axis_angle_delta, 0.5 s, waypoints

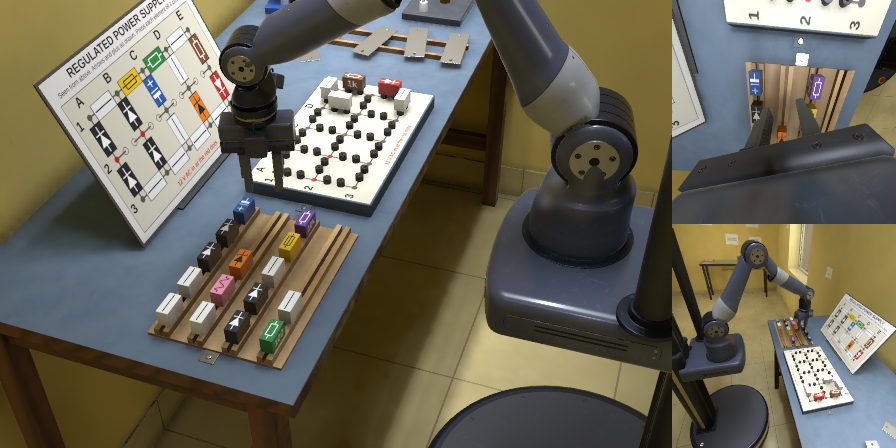R 539 82 93, 0 -1 -100, -94 -35 1, 36. Base. Camera 6 1090 909, 30 -72 -62, -94 -35 -4

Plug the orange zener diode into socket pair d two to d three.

position: -0.1 9.7 -1.8; rotation: 0.01 -0.02 -1.00 18.9
base: 0.0 0.0 0.0
